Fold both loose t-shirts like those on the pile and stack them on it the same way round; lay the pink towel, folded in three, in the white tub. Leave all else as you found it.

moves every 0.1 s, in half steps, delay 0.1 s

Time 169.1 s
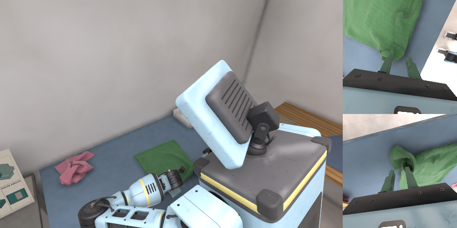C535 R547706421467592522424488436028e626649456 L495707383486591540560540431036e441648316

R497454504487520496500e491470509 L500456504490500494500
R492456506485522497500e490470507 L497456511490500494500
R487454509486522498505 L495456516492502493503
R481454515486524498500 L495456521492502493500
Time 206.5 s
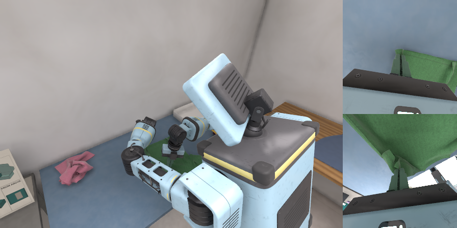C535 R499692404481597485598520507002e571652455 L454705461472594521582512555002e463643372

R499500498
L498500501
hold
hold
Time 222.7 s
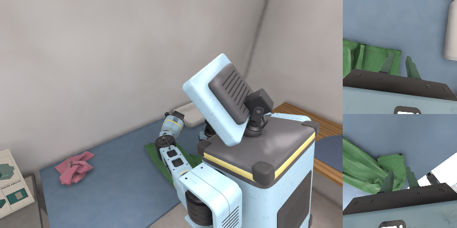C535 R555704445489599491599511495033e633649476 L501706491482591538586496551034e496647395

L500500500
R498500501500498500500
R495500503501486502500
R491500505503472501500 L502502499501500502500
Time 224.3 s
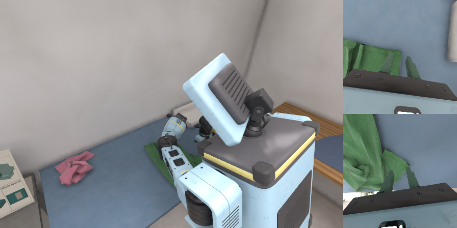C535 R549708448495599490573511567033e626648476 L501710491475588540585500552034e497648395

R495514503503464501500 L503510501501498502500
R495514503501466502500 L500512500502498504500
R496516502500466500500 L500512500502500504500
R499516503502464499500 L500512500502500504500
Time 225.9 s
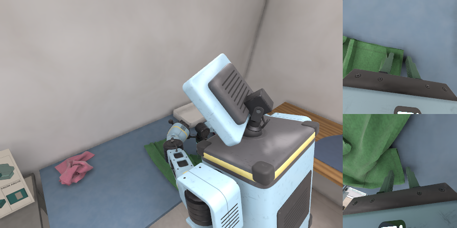C535 R548722449499600493512507599033e621652475 L501721491469586541584505555034e505653395

R500502496 L497502499
R499504494500500500494 L495504496500500500492
R498504492 L494504497
R498502492500500500490 L494502497500500500492
R500500491500500500490 L493502495
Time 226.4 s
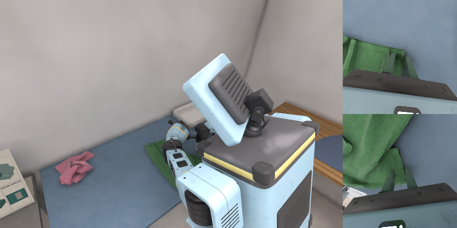C535 R548723448499600493512507599027e620652475 L501721491469586541584505555025e503654395

R501502493500500500495 L493504495500500500492
R499502494 L491502496
R499502494500500500494 L494502497499500498494
R500502496500500500494 L495504498499498498494
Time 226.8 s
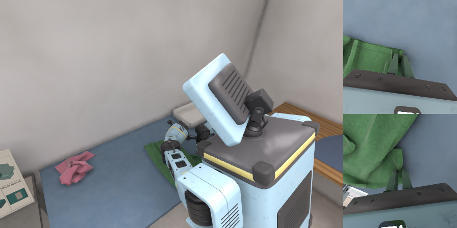C535 R547723446499600493512507599012e620653475 L499721490468585541584505554011e501654394

L497504499
R500502500 L497504499500500500500
L497504499
hold
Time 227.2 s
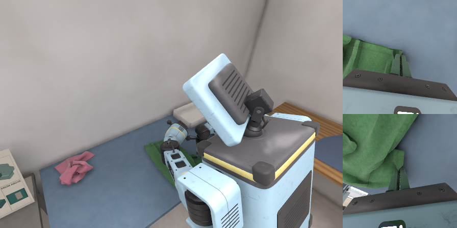C535 R547723446499600493512507599004e619653475 L499721489469586541584504555003e500654394

hold
R507496505500502500500 L513500511503500496500
R513492511501504502500 L525496523504500491500
R514486513501506502500 L532492526505500488500
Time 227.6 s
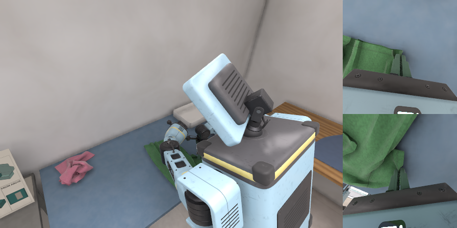C535 R548722446499600493513507599004e620653475 L500721490470586542584503555003e501654394

R510482511499506503500 L527488522506500490500
R505480506499504503500 L519486515506500490500
R502478504501506502500 L512484510506500490500
R498472501503512501500 L505484504504500491500
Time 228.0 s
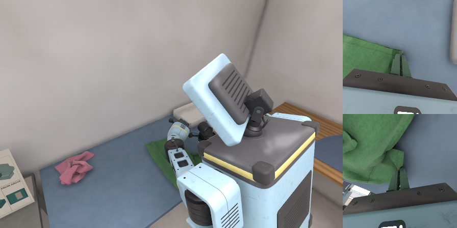C535 R550719448497600493516508598004e624651476 L506719495477586545584494555003e506653396

R494468497501516502500 L501484502501500493500
R489466492500518500500 L497482499499500494500
R486462489502518499500 L496480497499500494500
R482462487503518501500 L494480497499498494500e478484498
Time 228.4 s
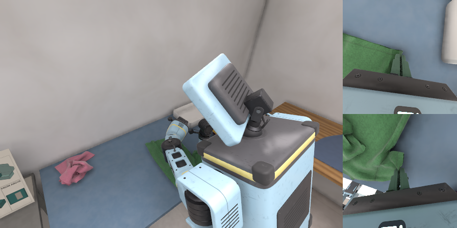C535 R549712448495600494527507596004e624649476 L506715495481587546583489555003e502652395

R481462485503520501500 L493478495498498492500
R478462484503522501500 L489478492498500492500
R475464482503526501500e467484501 L485480488498500492500
R470468477503528501500 L481480485499498494500
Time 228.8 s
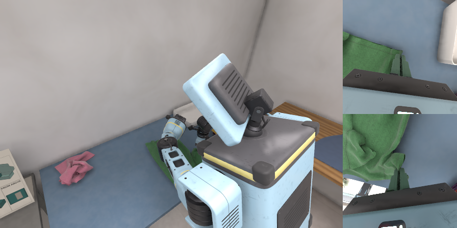C535 R545704444494600497541505591004e619646477 L504710494486588545582485555003e497649394

R469472475503528501500 L477482482501498493500
R467478475504528500500 L477488482500498491500
R467482475502526499500 L477492482500498491500
R466486473502526499500 L477494482502498490500
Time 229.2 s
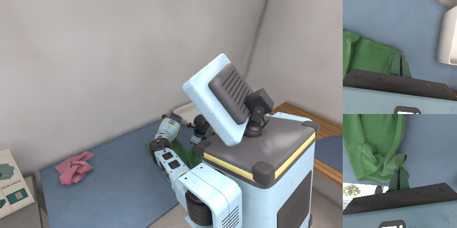C535 R538697439494600500559503580004e610644476 L500707491490589545580480556003e488649391

R464488474502528499500 L475496482502496490500
R463492472502528499500 L474496484502496490500
R467494475502526499500 L477498485501496493500
R478498484502516499500 L486500489500498496500
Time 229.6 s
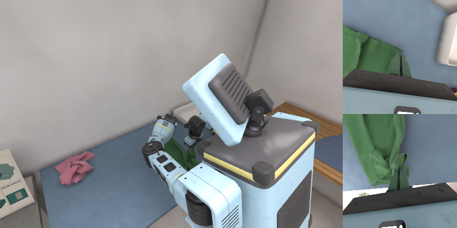C535 R531695433495600502575502567004e599645473 L495705487495589546577474558003e481650386

R493500495
hold
hold
hold
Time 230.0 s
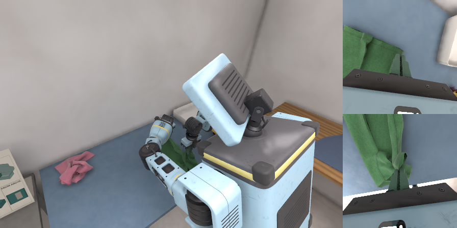C535 R528694431496600503579501561004e595645472 L493705486496589546576472559003e479650385

hold
hold
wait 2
R486502489502514499500 L491504496503500496500
R470504482504526498500 L484508490504498491500
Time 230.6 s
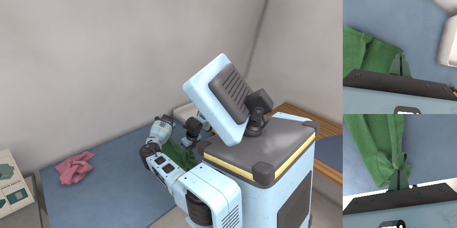C535 R528695431496600504580501560004e595645472 L493705486497589546576472559003e479650385

R463510476503530496500e452502477 L477512487503498489500
R466512477503530496500 L478510489503498489500
R469514480504532498500 L481512490503498489500
R470518482504532498500 L484514490503498489500
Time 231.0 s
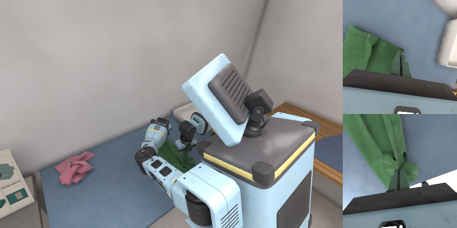C535 R520697426500600506591498541004e586646467 L488708483503587549573465559003e475653381

R470524482504532495500 L484516490503498489500
R472530481504532491500 L483518493505500488500
R475536482503532489500 L486520494505500488500
R479538486504530491500 L488520495505498488500
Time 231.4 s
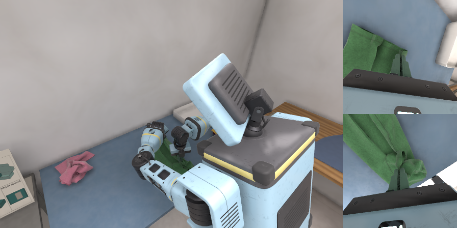C535 R514703422507599508598492517004e577649460 L485712481510585552569457558003e473656377

R484536490505528493500 L491518496506498490500
R486536491505524493500 L493518495504498491500
R489534492505522493500 L494514497505500493500
R492532493504522495500 L495514498507500492500
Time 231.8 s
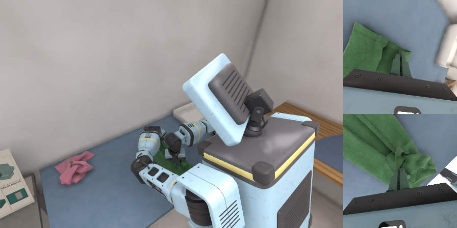C535 R511711420515598509599485497004e570654453 L483715480515582555565450557003e472660374

R495530496504522495500e485508481 L497514499504498491500
R496528497503520494500 L499514498505498493500
R497516499503512496500
hold
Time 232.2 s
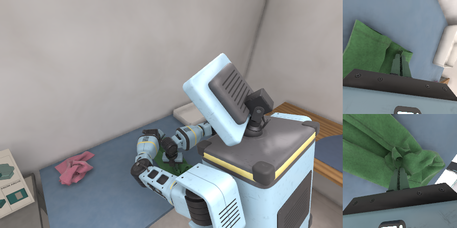C535 R510717419521597509596481481004e567656449 L482718480519579558561444555003e472663372

hold
L500500500499500498500
hold
hold
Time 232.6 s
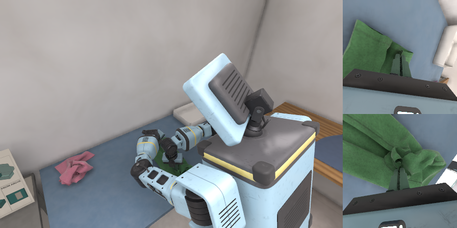C535 R510717419521597510596481480004e567656448 L482718480520579558561444555003e472663371

R498500501500500500508 L499500498500500500509
R494500501500500500514 L496500497500500500515
R491498500 L493498495
R488496499500500500503 L492498493500500500504
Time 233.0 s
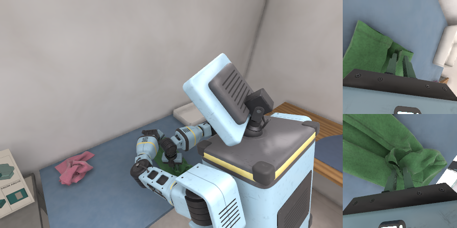C535 R509717419521597510596481480018e567656448 L482718480520579558561444555018e472663371

R486494498 L492496493e487492493
R482492500500500500503 L491494491
R483488502 L486488491
R487486500501498502500 L486486489500500500504
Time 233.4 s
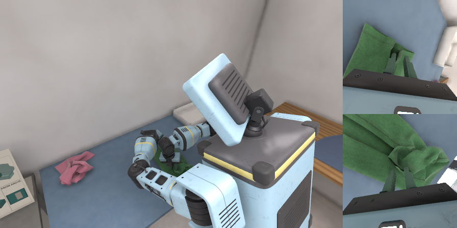C535 R506715419521597509596481480024e565655446 L480717478520579558561444556021e469662370

R495480498499492507500 L488480490497500504500
R503474501498486513504 L487478489493500508500
R508468503495484516500 L490470489492500511500
R512466501495484516500 L489466488492500511505
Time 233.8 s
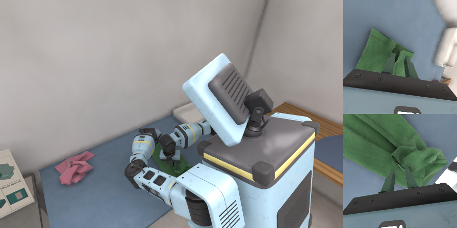C535 R505711419514599510598487487028e565653448 L477712476517581556563448557025e466660368

R514466502495484516500 L486464487492500511500
R514468502497484515503 L485464485491500509500
R520474503494482514500 L487464484492502511500
R524480503491480514500 L486464482491506514500
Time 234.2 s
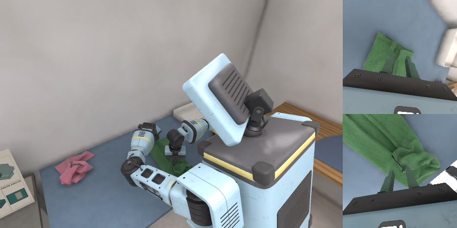C535 R508703419501600508600499500031e572652456 L474704473510585551567456560030e463655367

R530484505490480512500e545496535 L485468481489506514500
R532484506490480512500e550496535 L484466479490506516503
R538488507490480512500e556500534 L484466477492506515500
R538490507490482512500 L484468477491504514500
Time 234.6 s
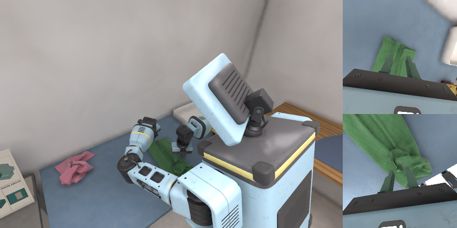C535 R514699421490600500598510515031e582651463 L471697468502589545574468559033e460649367

R525494505495490507500 L488480486493502508500
L497494495
hold
hold
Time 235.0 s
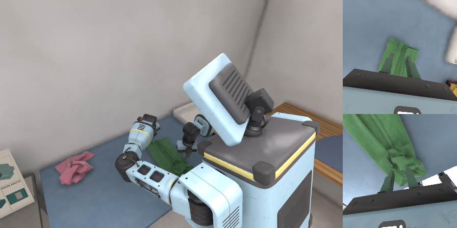C535 R519699422486599496597515521031e590652467 L469693465498591542576474559033e458645366

hold
hold
R507502496502484499500 L495502503501514506500
R512506492504468495500 L489504501500526513500
R513508491504464495500 L487504500499530516500
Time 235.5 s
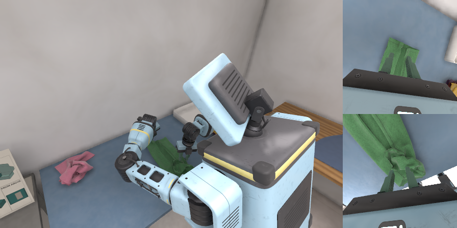C535 R519699421486599496596514525031e590652467 L469694466499591542579475556033e458645366

R512510489505464497500 L489502501499532516500e496488502
R515512490507464496500 L489502501499532516500
R513512491506464495500 L489504501499530516500
R512512492506464495500 L488504502499530516500
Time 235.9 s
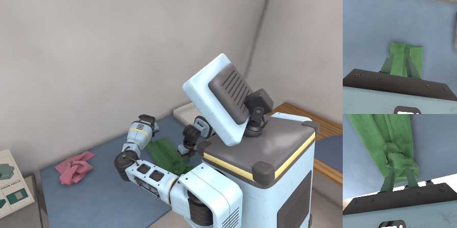C535 R522701419490599498586510551031e589651467 L466694466498591542592486536033e458644366

R510514493504464495500 L488504502499532516500
R509516495504464495500 L489502501499532516500
R509516495507464496500e490490498 L489504501499530516500
R506516495507464496500 L488504502499530516500
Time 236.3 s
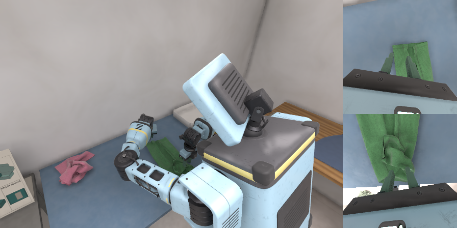C535 R525704418494600499569505572031e588650467 L464695466497591542599498513033e458643366

R504518495504464495500 L488504502498530514500
R504518498504464495500 L489504501498530514500
R502518499505466497500 L489504501499532516500
R502524499505478497500 L489504501499532516500
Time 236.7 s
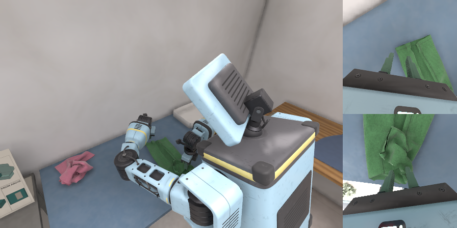C535 R526708417496600503547499588031e586649466 L461696467496591542599509490033e458643366

R500528500505490497500 L489504501499530516503
R500532500504496498500 L489504501499530516500
R500532500502498499500 L488502502499530516500
R500526500504498498500 L488502502499530516500e498490501
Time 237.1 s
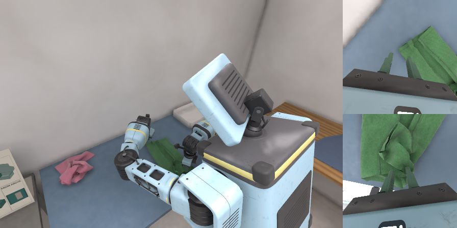C535 R526713417498600506536495593031e584651465 L459697467495590543592520467036e458642366

R500518500504498498500 L489502501500528513500
R500510500502498499500 L493502499500518509500
hold
hold
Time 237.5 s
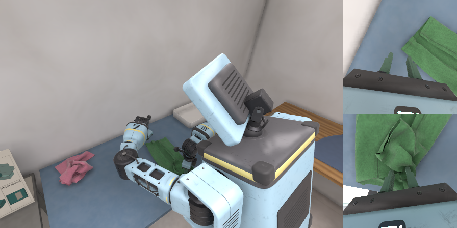C535 R526718417499600508535493593031e584653464 L457697467495590544582529450036e457641366

R500500500500500500491
hold
hold
hold
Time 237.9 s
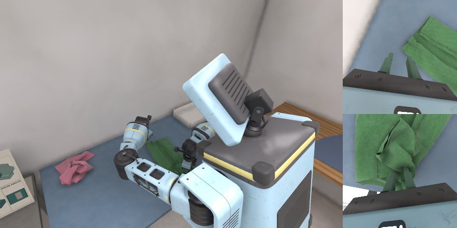C535 R526718417499600508535493594022e584653464 L457697467495590544582529450036e457641366

R500500500500500500490
hold
hold
hold
R500500500500500500494
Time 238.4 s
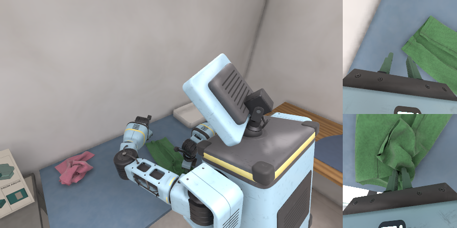C535 R526718417499600508535493594012e583653464 L457697467495590544582529450036e457641366

R500500500500500500494
hold
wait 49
R501494493504500500500
R501488488511498499500
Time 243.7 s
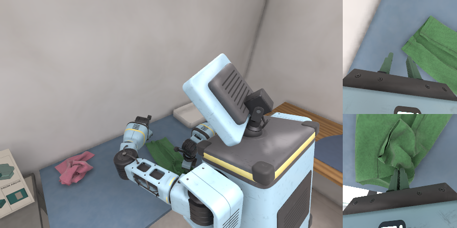C535 R526718417499600508535493594003e583653464 L457697467495590544582529450036e457641366

R501488484512496498500
R501492484514498497500
R498496483515498499500e467488481
R498498483513498500500
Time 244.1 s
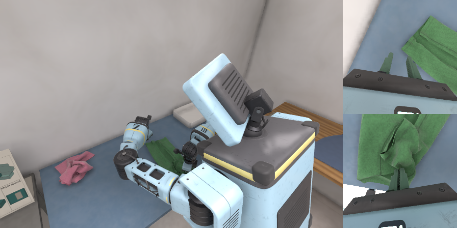C535 R526716413500599516533485593003e578652461 L457697467495590544582529450036e457641366

R500504482512496498500
R501510479512494496500
R499512480513494495500
R497512481512494496509
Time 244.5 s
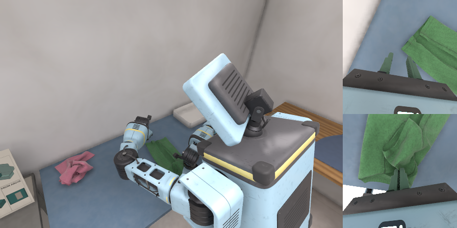C535 R526717410501597526530475592003e572651456 L457697467495590544582529450036e457641366

R499508485508496498500
R499502489502498499508
R499500494500500500500
R499498494500500500503
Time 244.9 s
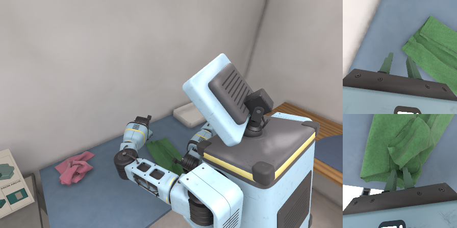C535 R525718406501595532527469591018e568652451 L457697467495590544582529450036e457641366

R496496488
R494494485500500500503
R495492487
R497488490498500501500
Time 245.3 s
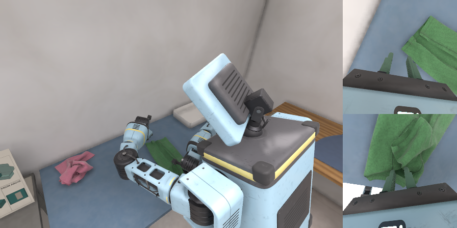C535 R525717404501595532527469591024e566652450 L457697467495590544582529450036e457641366

R498480496495498503500
R499470503489496506504
R497460508487494505500
R498454513487492505500
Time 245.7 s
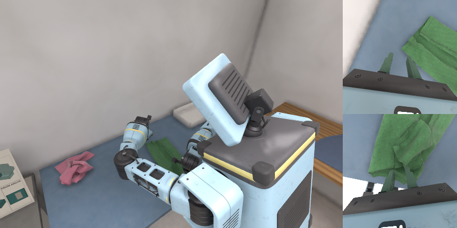C535 R524713403499596528526473593028e567650452 L457697467495590544582529450036e457641366

R499454516487492505500
R499456521488492506503
R500462527490488507500e535472538
R501468536491482509500
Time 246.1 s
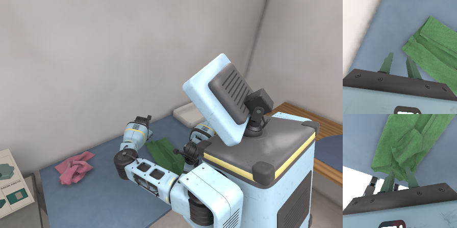C535 R524703406493598518521484596031e573646459 L457697467495590544582529450036e457641366

R503470550491478509500
R505474563492476511503
R508476572492478511500
R509478574494480510500
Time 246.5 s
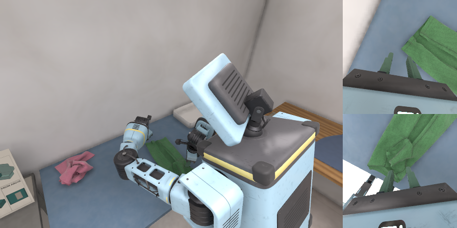C535 R525697417484598510507491599034e585641468 L457697467495590544582529450036e457641366

R504486547497486506500
hold
R500502500
hold
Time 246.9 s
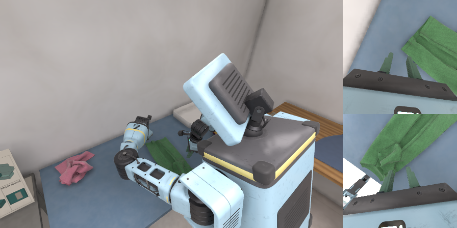C535 R526693427478597505497494600034e597639474 L457697467495590544582529450036e457641366

hold
hold
R500498500 L500498500
hold
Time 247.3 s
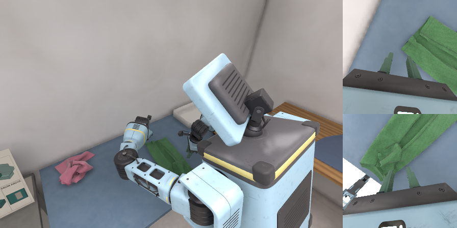C535 R526694427478597505497494600034e597639474 L457697467495590544582529450036e457641366

Re495502503 L498498501e494506501
Re492508506 L498498501e489510501
R500498500e490514507 L500500500e487514500
Re490514507 Le488512499
